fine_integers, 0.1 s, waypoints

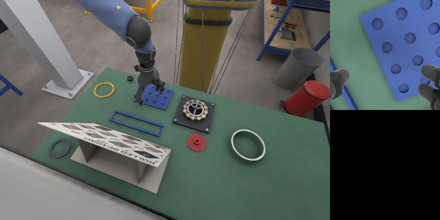R 551 -308 81, 0 -1 -100, -78 63 -1, 101, tips 0 -63 177, 15 61 179, -15 61 179. Base. Camera 1048 -172 707, -56 -6 -83, -11 99 0
55055,-30782,8127,13576,-28318,216,10138,0,-6274,17683,1517,6133,17855,-1517,6095,17854,0,0,0

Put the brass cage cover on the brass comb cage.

53240,-40507,7513,13551,-28363,395,10192,0,-6436,17660,1517,6176,17852,-1517,6062,17845,1,-5,-2
